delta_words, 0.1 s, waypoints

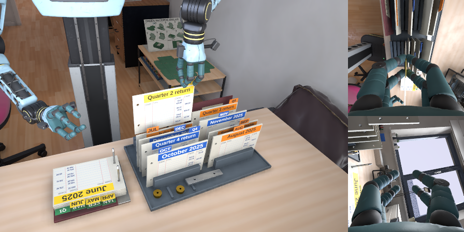R -269 487 599, 81 -23 -54, -24 -97 6, 26, tips 19 -21 131, 19 21 131, -19 21 131, -19 -21 131. L 72 388 718, 0 100 -1, 43 -1 -90, 0, tips 19 5 130, 19 -6 131, -19 -6 130, -19 5 130. Base. Camera 1438, 4 59 81, 100 -6 0

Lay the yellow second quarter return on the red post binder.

R right 17 up 31 near 4 tipnear 1 ccw 12 tipright 6 open 1t500500500i500500500m500500500r500500500 L left 2 up 51 near 1 tipaway 1 cw 1t500477485i500535473m500534474r500466473 B500499500
